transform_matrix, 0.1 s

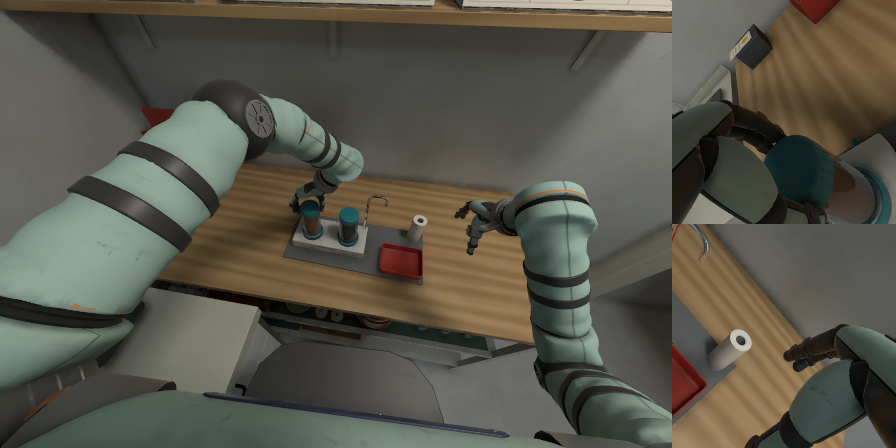R 414 -251 254, 0 0 -100, 100 0 0, 81, tips 13 -10 103, 18 89 104, 3 90 105. L 523 133 168, 0 0 -100, 9 -100 0, 54, tips 13 -6 104, 18 -73 105, 3 -72 105. Base. Head 6 50. Camera 90 7 667, 61 7 -79, 10 -99 -1
right matrix: 0.000 1.000 -0.003 0.414 1.000 0.000 0.002 -0.251 0.002 -0.003 -1.000 0.254; gripper: 0.081; thumb: 0.013 -0.010 0.103; index: 0.018 0.089 0.104; middle: 0.003 0.090 0.105
left matrix: 0.996 0.091 0.004 0.523 0.091 -0.996 0.003 0.133 0.004 -0.002 -1.000 0.168; gripper: 0.054; thumb: 0.013 -0.006 0.104; index: 0.018 -0.073 0.105; middle: 0.003 -0.072 0.105
base: 0.000 0.000 0.000
head: 0.104 0.873

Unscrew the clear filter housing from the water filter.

right matrix: 0.000 1.000 -0.002 0.414 1.000 0.000 0.002 -0.251 0.002 -0.002 -1.000 0.254
left matrix: 0.987 -0.162 0.003 0.523 -0.162 -0.987 0.003 0.134 0.003 -0.003 -1.000 0.167; gripper: 0.058; thumb: 0.013 -0.004 0.104; index: 0.018 -0.074 0.105; middle: 0.003 -0.075 0.105
